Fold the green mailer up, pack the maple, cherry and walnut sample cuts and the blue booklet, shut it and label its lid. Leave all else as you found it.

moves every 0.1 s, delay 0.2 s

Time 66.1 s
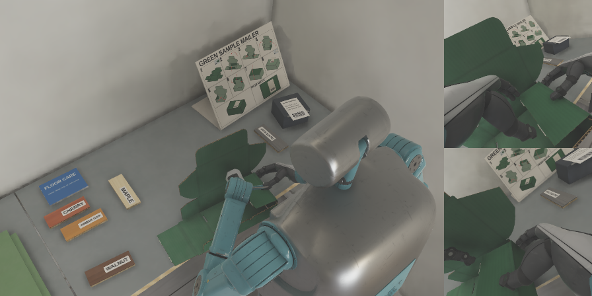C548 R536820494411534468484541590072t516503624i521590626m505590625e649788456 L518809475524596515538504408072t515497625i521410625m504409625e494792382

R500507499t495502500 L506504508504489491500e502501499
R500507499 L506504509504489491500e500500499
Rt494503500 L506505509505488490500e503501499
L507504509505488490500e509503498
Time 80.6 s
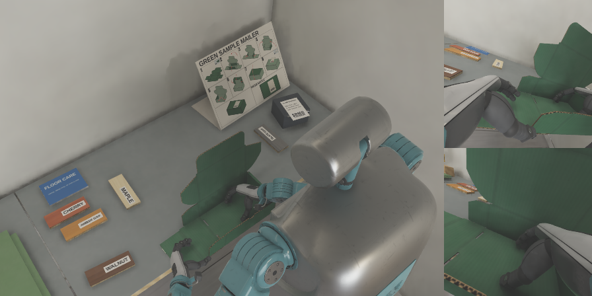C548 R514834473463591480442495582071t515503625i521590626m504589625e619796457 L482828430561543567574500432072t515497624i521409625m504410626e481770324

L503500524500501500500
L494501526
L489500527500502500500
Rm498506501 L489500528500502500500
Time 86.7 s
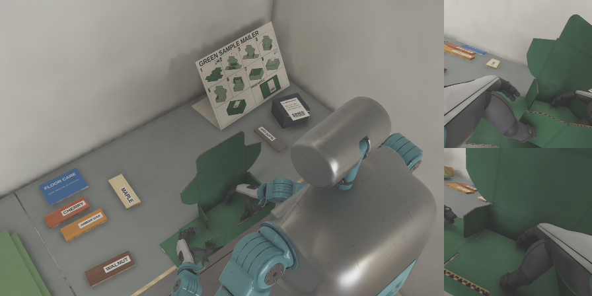C548 R514834473463591480443494582072t515503624i521590626m504590625e619796456 L485828443560542568575500433072t515497624i521409625m504410625e483777329

L516500521499507500500
Rt498499499m499505500 L519500521500506500500
L520500520500505500500
L521501519500504500500t501499501
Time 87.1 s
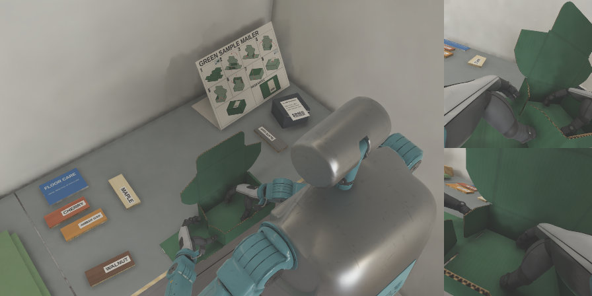C548 R514834473463591480443494582072t515503624i521590626m504590625e619796456 L489828452568542559566500425072t514497624i521409625m504410625e473775341

L522501519
Rt498499501 L520501517500501500500
L505499504500499500500
L487499490500497500500t501501500
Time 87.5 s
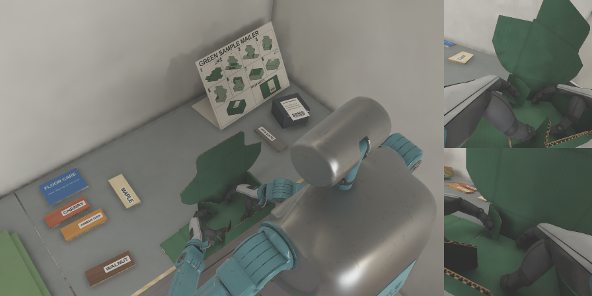C548 R514834473463591481443494582072t515503623i521590626m504591625e619796456 L498828459571542556562500421070t515495625i521410625m504410625e472778348

L477499481500496500500m500498501
Rt498499500 L476499480500495500500t501502499
L476500480500495500500
Rm498505501 L477500480500495500500t501502500m500501500
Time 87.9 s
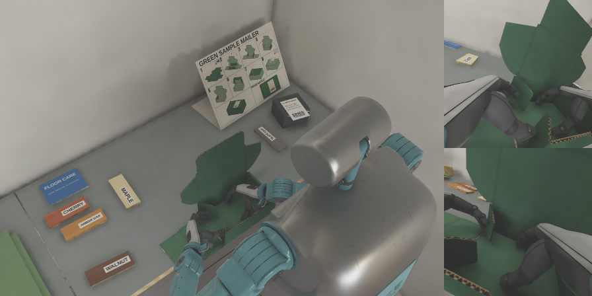C548 R514834473463591480443495582072t515503624i521590626m504591625e619796456 L493828455569543559565500424071t515495625i521410625m504409625e473778345

L478500479501494499500t500501500
L482500479502493499500t499500500
L487501478504491499500
L492501477506488499500
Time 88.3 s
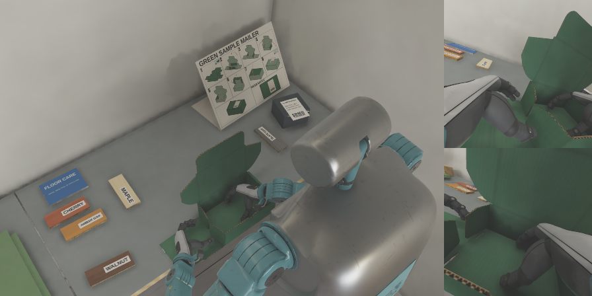C548 R514834473463591480443494582072t515503624i521590626m504590625e619796456 L484827446564542565571501430073t516497624i521410625m504410626e475775336

L496502475507486499500e552514476
L498503474507485498500e558514479
L499503474508484498500e558512485
L499503475508484498500e556509490
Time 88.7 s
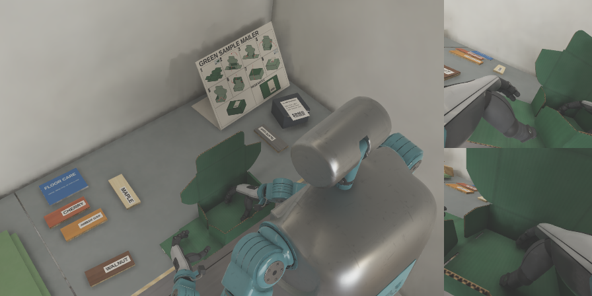C548 R514834473463591480443494582072t515503624i521590626m504590625e619796456 L480827436552535578582505443072t515497624i521410625m504410626e489778326

L499503475508484499500
L500503476508485499500
L500502484505490499500
hold
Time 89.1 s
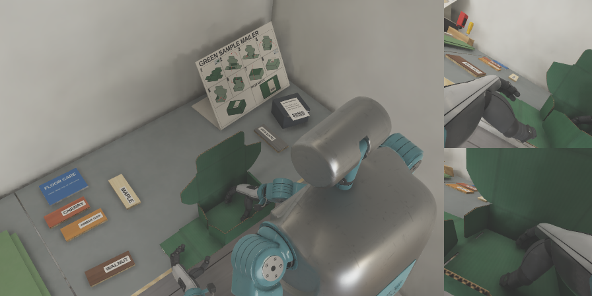C548 R514834473463591480443494582072t515503624i521590626m504590625e619796456 L479828425533524591593508464072t515497624i521410625m504410626e513782321

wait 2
L499501501
hold
L497504498503498501500
L493512493509495505500
